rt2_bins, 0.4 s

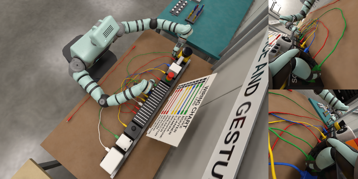R 633 15 54, 13 1 -99, 1 100 1, 13, tips 13 25 104, 18 50 105, 4 51 105. L 631 388 54, 14 -3 -99, -3 100 -4, 13, tips 13 -25 105, 18 -51 105, 4 -52 105. Base. Camera 731 -424 1025, -17 33 -93, 81 59 6

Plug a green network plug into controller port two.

0 131 127 128 128 128 128 255 131 144 118 127 117 121 128 123 125 131 129 128 128 128 128 255 131 112 118 127 139 121 128 134 125 128 128 128
